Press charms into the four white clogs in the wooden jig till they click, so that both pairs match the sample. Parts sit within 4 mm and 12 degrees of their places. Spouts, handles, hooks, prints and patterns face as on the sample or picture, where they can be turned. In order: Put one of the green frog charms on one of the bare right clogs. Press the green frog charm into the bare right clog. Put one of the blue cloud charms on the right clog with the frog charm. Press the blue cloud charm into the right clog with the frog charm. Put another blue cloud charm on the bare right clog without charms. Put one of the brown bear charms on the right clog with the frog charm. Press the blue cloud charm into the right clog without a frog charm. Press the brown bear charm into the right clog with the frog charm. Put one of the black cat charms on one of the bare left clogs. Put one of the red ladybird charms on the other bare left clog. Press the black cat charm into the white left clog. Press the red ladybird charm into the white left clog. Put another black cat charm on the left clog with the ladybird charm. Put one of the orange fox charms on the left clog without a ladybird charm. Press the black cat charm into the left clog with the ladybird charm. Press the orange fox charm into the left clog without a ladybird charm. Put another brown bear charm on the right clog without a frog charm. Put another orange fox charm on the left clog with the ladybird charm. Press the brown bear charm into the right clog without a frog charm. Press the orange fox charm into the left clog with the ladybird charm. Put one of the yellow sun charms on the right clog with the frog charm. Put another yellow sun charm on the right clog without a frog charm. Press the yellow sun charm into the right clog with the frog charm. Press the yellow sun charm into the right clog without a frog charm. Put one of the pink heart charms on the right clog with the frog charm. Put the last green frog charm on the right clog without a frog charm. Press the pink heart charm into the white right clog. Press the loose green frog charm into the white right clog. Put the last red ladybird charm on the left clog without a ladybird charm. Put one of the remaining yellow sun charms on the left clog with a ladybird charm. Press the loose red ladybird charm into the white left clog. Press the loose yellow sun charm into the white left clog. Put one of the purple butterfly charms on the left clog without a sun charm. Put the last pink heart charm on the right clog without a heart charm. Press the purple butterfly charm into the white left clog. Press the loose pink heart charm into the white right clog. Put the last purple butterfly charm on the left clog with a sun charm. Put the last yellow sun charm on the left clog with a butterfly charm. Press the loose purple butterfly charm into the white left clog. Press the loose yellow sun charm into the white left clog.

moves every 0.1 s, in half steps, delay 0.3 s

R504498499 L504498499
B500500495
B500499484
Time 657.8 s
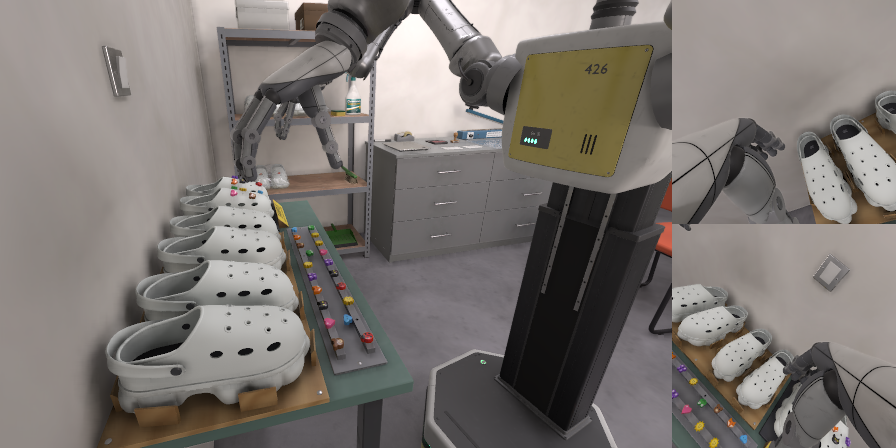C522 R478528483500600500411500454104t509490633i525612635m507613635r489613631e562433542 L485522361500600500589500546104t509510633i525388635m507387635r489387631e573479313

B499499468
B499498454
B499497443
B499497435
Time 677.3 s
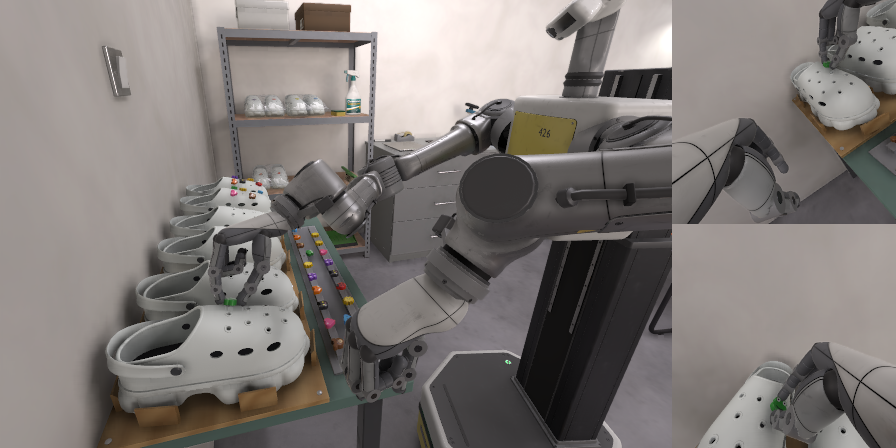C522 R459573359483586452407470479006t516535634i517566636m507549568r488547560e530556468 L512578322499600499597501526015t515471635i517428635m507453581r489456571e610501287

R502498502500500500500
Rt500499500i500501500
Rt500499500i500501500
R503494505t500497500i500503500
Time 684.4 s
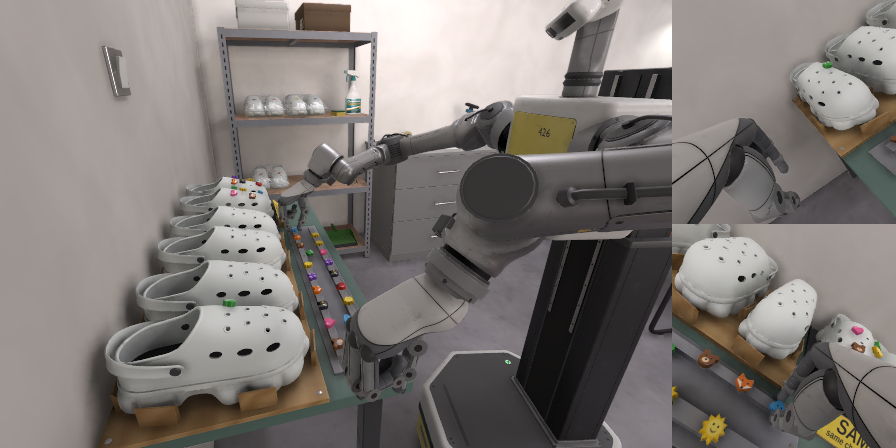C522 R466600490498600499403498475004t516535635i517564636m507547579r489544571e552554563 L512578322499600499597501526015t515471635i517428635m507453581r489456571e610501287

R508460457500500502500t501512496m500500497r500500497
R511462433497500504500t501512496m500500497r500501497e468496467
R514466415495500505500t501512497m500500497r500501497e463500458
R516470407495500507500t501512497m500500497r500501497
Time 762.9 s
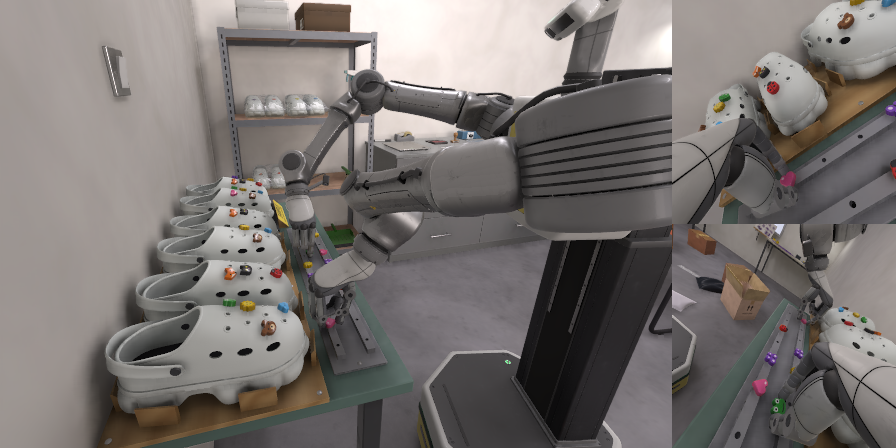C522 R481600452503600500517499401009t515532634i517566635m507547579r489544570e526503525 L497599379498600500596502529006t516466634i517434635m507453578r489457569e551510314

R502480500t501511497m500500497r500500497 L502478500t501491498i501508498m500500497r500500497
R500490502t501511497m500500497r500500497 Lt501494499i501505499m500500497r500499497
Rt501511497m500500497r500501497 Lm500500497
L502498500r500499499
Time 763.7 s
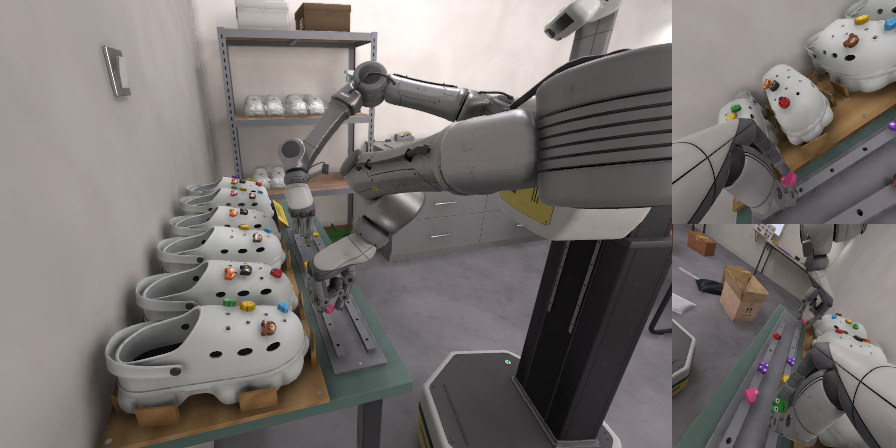C522 R481593452503600500517499401009t516532634i517566635m507547572r489545563e527498525 L497592379498600500596502529007t516466635i517433636m507453572r489455564e553506313

R502480502495514505500t501511497r500501499 L500474498502500502500
R500472502495522507500t501511497r500501499 L497462493503502505500
R498468500493528507500t501511497 L491452484505502507500e526474482
R496470499491532504500t501511497 L483448472509500508500
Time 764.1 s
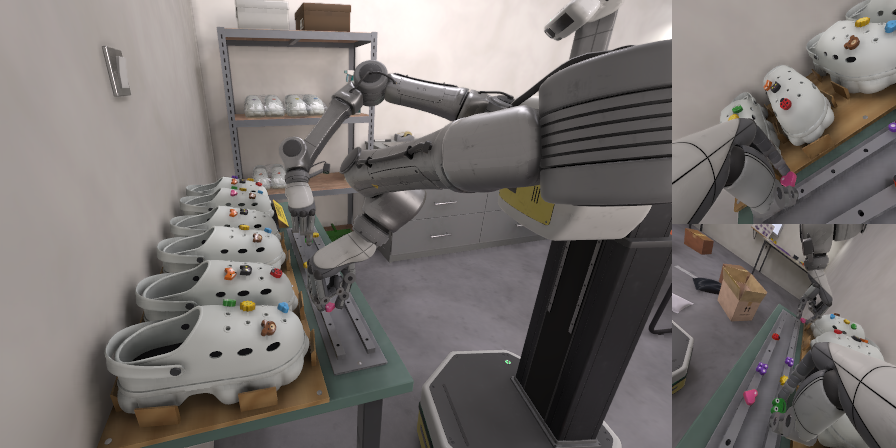C522 R481592452501600499513498401009t516532634i517566635m507548568r489546561e528496528 L497591379497600500596503529007t516466635i517433636m507453571r489455564e554505312

R492474500491532502500t501511497 L475448463512502510500
R490476498492532500500t501511497 L468452455514502513500
R490478498490534500500t501511497 L465458449514502513500t501494498i500507498m500500501
R490480498490534500500t501511497 L464464444513502515500
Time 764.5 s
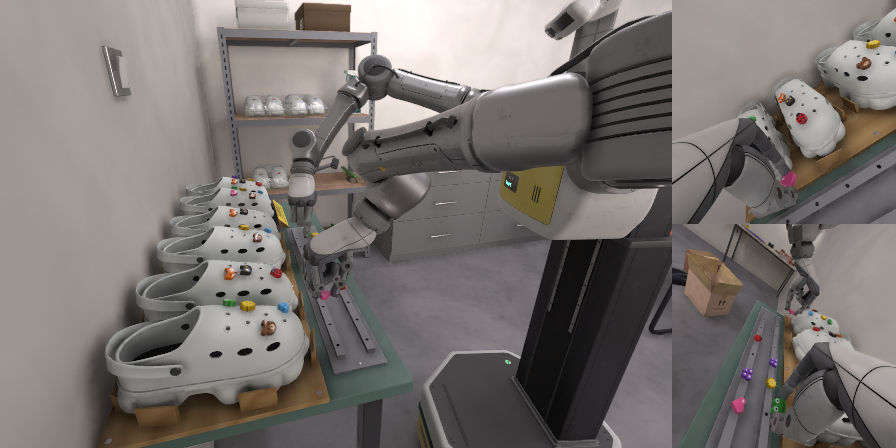C522 R479585452497600493491493401009t516532634i517566635m507549568r489547560e532493535 L493580375492600505596506529007t516466635i517433636m507453571r489455564e562500306

R490482500490532498500t501511497 L462472444515502515500t501493498i501508498m500499500
R488482500489532496500t501511497 L460476444517502516500t501491498i501509498m500499498r500500499
R488484498489534496500t501511497 L458480443515502515500t502490497i502510497m500499497r500499498
R488486498489534494500t501511497 L456486443513502515500t502489497i502511497r500499497
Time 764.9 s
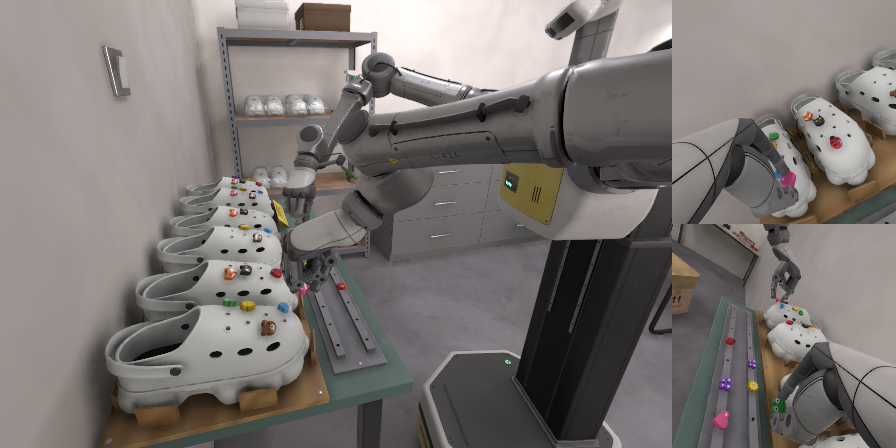C522 R476581451495599487466486407009t516532634i517566635m507549568r489547560e535491539 L485572364482597515595513528007t516466634i516433636m507453572r489455564e574499299

R488486500489532494500t501511497 L459490445512502514500t502488496i502513496m500500498
R488488500491530494500t501511497 L464494453510500510500
R488488500491532492500t501511497 L467496461509500508500
R488488498489532492500t501511497 L469500468507500507500t501492498i501509497e491506502
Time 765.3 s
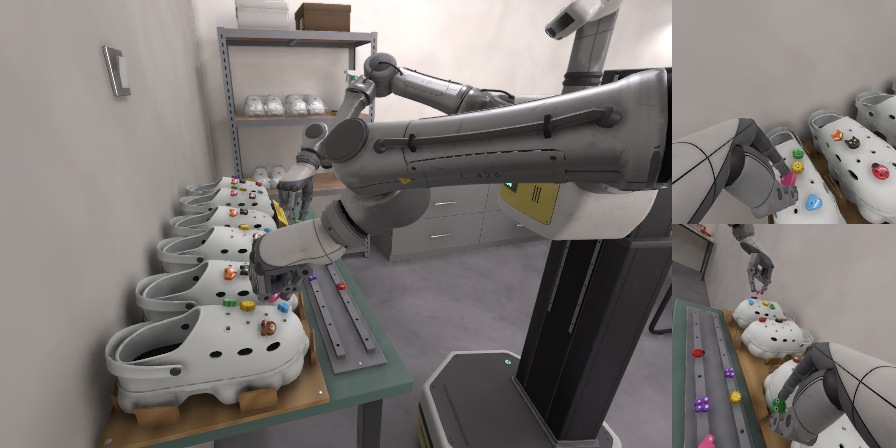C522 R473578450496598480443481420009t516532634i517566635m507549568r489547560e536492542 L474568351472592526594520528007t516465634i517433636m507451569r489454561e580501295

R488488498489532492500t501511497 L476504477t501493499i501508498
R488490500490532490500t501511497 L482506486503500505500t501495499i501506498m500500501r500500501
R488490500492532490500t501511497 L491506494m500501502r500501502
R488490498492530490500t500511497 L496504499m500501503
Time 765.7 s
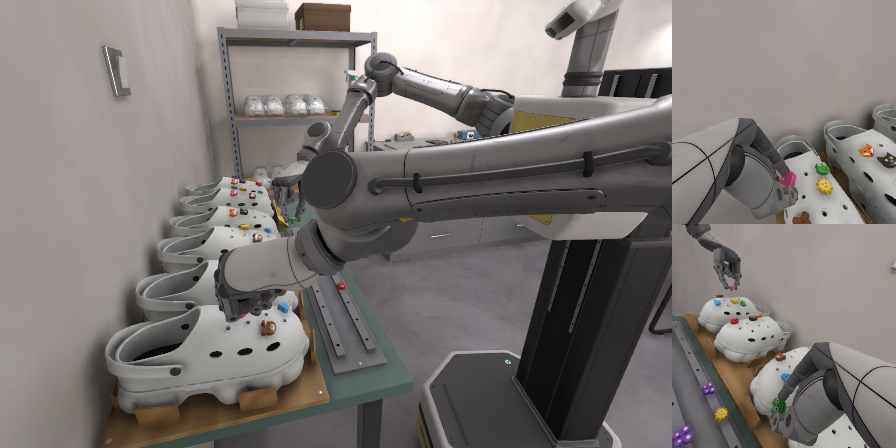C522 R470575449496596474424480438009t516532634i517566635m507549568r489547560e536491542 L467568343468589532593523529007t516465634i517433636m507452568r489454561e580503295

R488490498492530490500t500511497 L500502502r500501502
R488492500492532488500t500511497
R488492500492532488500t500511497
R488492500492530488500t500511497
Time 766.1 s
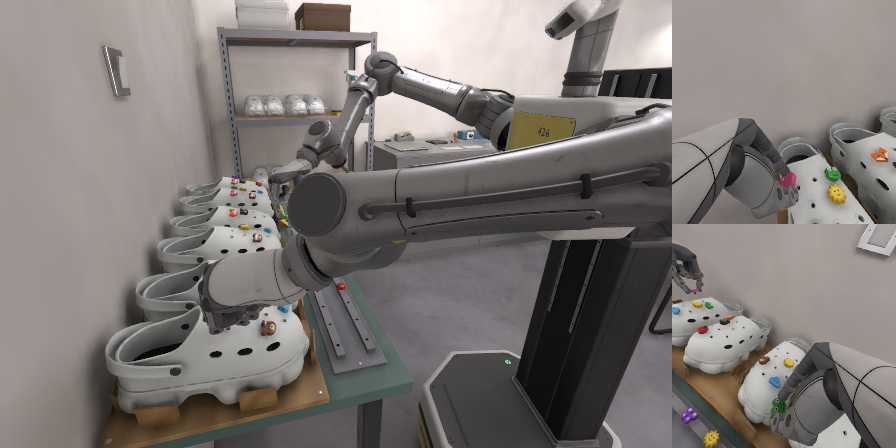C522 R467574448497595468410484459009t516532634i517566635m507549568r489547560e536490540 L464569341466588533593524529007t516466634i517433635m507453571r489455563e579504295

R488492498492530486500t500511497e493482470
R488492498492532486500t500511497e493478464
R488492500494532487500t500511497
R488492498494530487500t500511497
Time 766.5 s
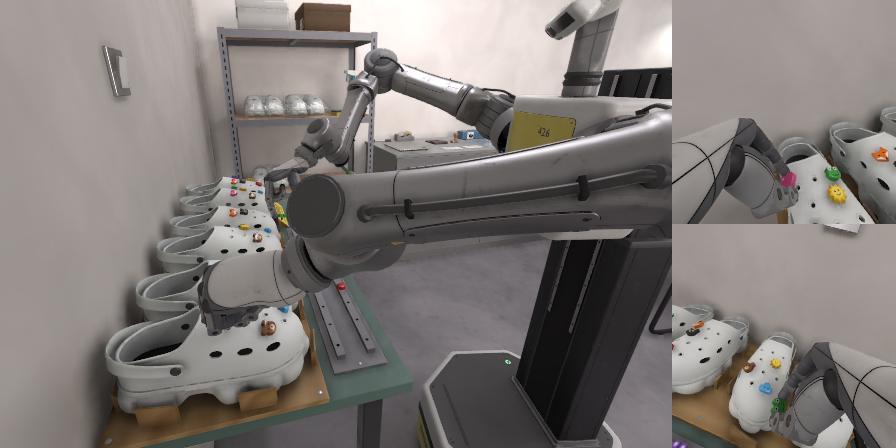C522 R464572448499593462402491482009t516532634i517566635m507549568r489547560e535487536 L464570341466588533592524529007t516466634i517433635m507453571r489455563e579504295

R488492498494530487500t500511497
R488494500494530487500t500511497
R486494499496530487500t500511497
R486494497497532485500t500511497e490496468
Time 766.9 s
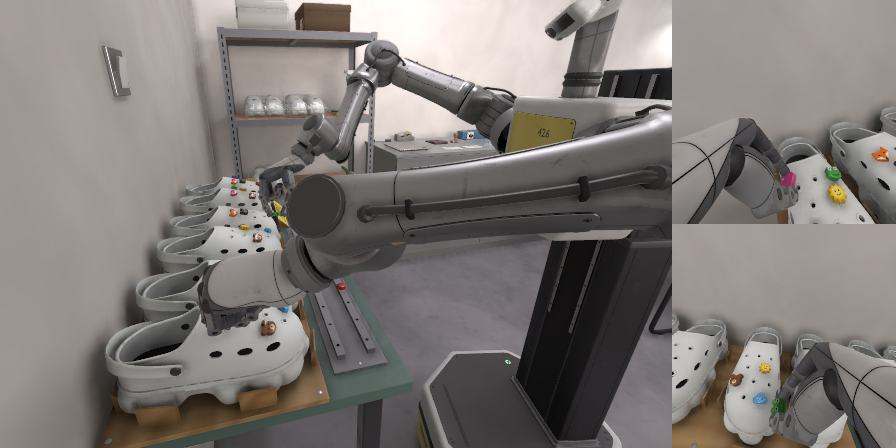C522 R461571447499591458400502506009t516532634i517566635m507549568r489547560e534482529 L464570341466588533592524529007t516466634i517433635m507453571r489455563e579504295

R489494496497532485500t500511497
R488494498497530485500t500511497
R486494497496530487500t500511497
R486494497498530487500t500511497
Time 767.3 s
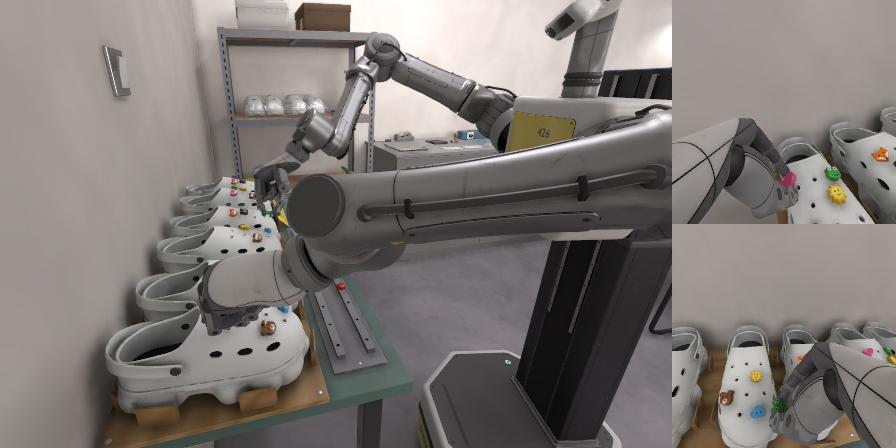C522 R457570446499589454405514529009t516532634i517566635m507549568r489547560e533480523 L464570341466588533592524529007t516466634i517433635m507453571r489455563e579504295

R486494497499530485500t500511497
R485494495499532485500t500511497e491498451
R484494497499532485500t500511497e489502451
R486494497499530485500t500511497e488508455
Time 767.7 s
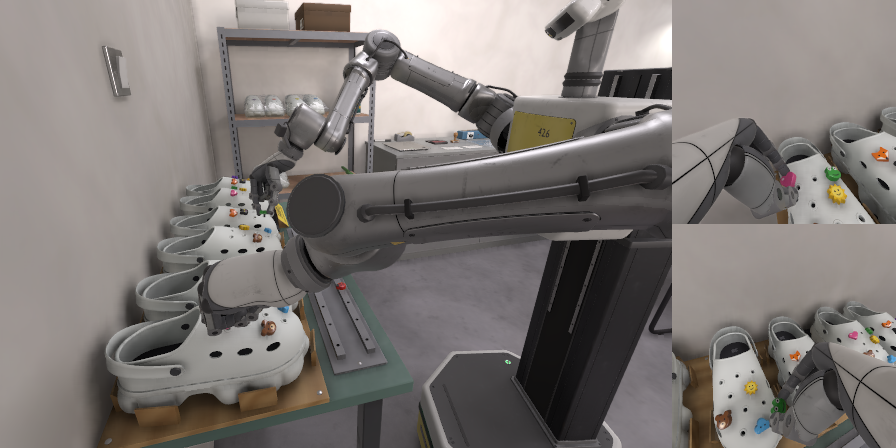C522 R454569445498588452417525549009t516532634i517566635m507549568r489547560e531479515 L464570341466588533592524529007t516466634i517433635m507453571r489455563e579504295

R484496497499530485500t500511497
R485496495501530486500t500511497
R483496495501530486500t500511497
R483496495500532488500t500511497
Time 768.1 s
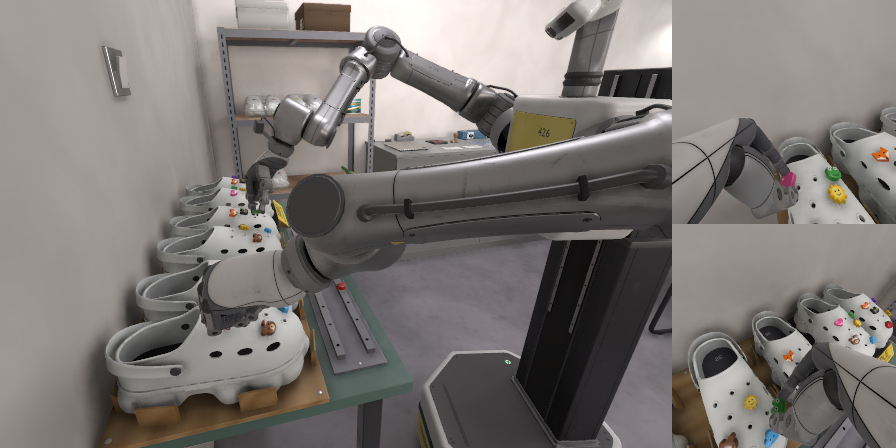C522 R449568443497587451437536569009t516532634i517566635m507549568r489547560e530479506 L464570341466588533592524529007t516466634i517433635m507453571r489455563e579504295

R481498494500532490500t500511497
R479498492500532490500t500511497
R479500492500530492500t500511497
R481502492499528494500t500511497
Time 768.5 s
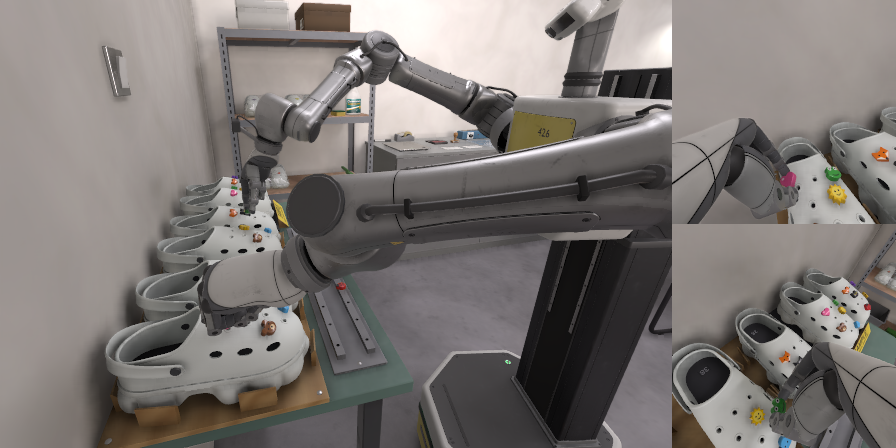C522 R446568442495588452456541580009t516532634i517566635m507549568r489547560e527484497 L464570341466588533592524529007t516466634i517433635m507453571r489455563e579504295

R483504493499524496500t500511497
R487504493500518498500t500511497
R493504495500512498500t500511497
R498504498500506498500t500511497
